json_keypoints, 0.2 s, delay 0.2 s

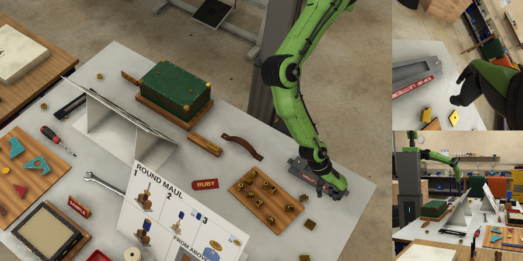R 263 -567 897, 2 -28 -96, 97 22 -4, 22, tips 15 21 124, 15 72 125, 7 43 74, -10 40 66. Base. Camera 119 -1312 2150, -25 53 -81, 91 41 -1
{"arm": {"points": [260.6, -532.5, 1011.7, 242.7, -571.2, 897.6, 283.3, -562.1, 895.7], "thumb": [15.1, 21.3, 124.4], "index": [15.1, 72.3, 125.0], "middle": [6.6, 43.5, 74.5], "ring": [-10.0, 40.3, 65.9]}, "base": [0.0, 0.0, 0.000]}

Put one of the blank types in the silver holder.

{"arm": {"points": [191.2, -538.1, 999.0, 203.8, -586.5, 888.0, 236.3, -560.7, 888.2], "thumb": [14.9, 20.6, 124.5], "index": [15.0, 72.9, 125.5], "middle": [6.5, 43.5, 74.6], "ring": [-10.0, 40.2, 65.0]}}
